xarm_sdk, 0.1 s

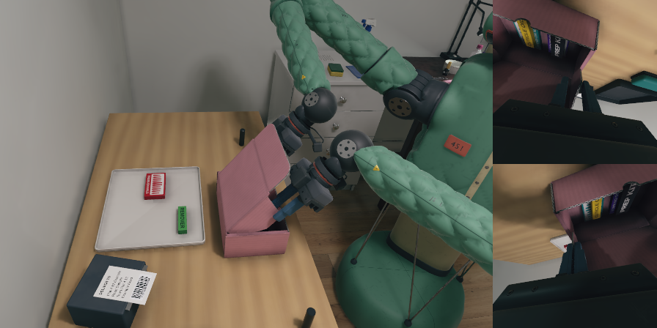R 615 -419 137, 51 -41 -76, 66 75 4, 2. L 737 -260 141, 52 -40 -76, 57 82 -4, 26. Base. Camera 1224 34 702, -61 -50 -61, -67 73 8
right.set_servo_cartesian([614.8, -419.2, 137.1, 177.2, 40.5, 136.7])
right.set_gripper_position(15)
left.set_servo_cartesian([737.2, -260.0, 140.7, -177.3, 40.9, 146.8])
left.set_gripper_position(200)
base.move(0.0, 0.0, 0.0)

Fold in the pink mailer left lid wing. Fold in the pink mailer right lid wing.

right.set_servo_cartesian([614.6, -419.1, 137.1, 177.0, 40.7, 136.5])
right.set_gripper_position(2)
left.set_servo_cartesian([725.2, -251.1, 159.0, -177.7, 41.2, 145.5])
